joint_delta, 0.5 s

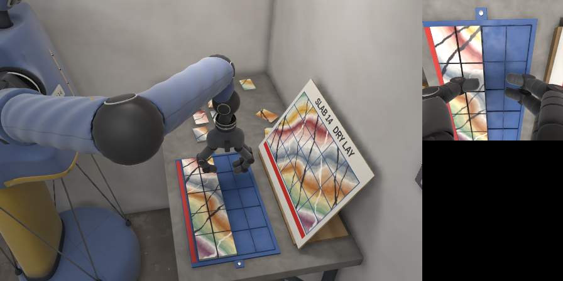R joints 123 44 -123 121 -71 15 163, 657 -253 892, 0 -1 -100, 100 0 0, 48, tips 0 -36 159, 15 34 161, -15 34 161. Torso joints 556. Base. Camera 539 -1137 1810, 6 74 -66, 100 -10 -1

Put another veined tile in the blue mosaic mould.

R455364548421526524598499t500500500i500500500m500500500 B500500500
